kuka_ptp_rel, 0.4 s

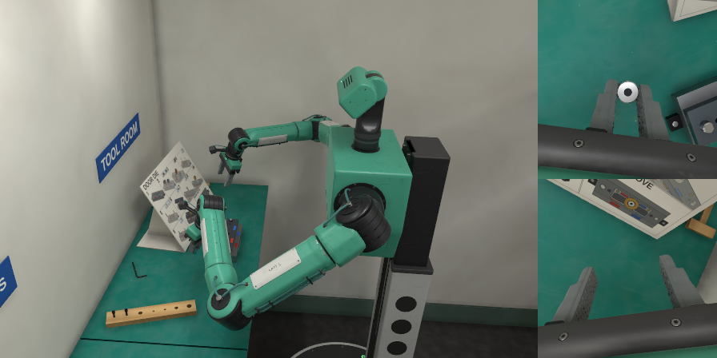R joints 34 73 -39 113 -123 81 0, 550 -484 153, 33 -16 -93, 50 -80 32, 65. L joints 54 15 -67 101 -138 90 42, 578 -45 110, 33 -19 -92, -50 -86 0, 21. Torso joints 673. Base. Camera 247 1253 1071, 6 -88 -46, -100 -8 3

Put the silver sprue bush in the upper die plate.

R: PTP_REL {A1 0.03, A2 -0.03, A3 0.00, A4 0.03, A5 -0.02, A6 0.06, A7 0.02}
L: PTP_REL {A1 1.33, A2 -9.03, A3 -3.81, A4 -1.88, A5 -0.02, A6 0.36, A7 -1.28}
L: GRIP(0.0)
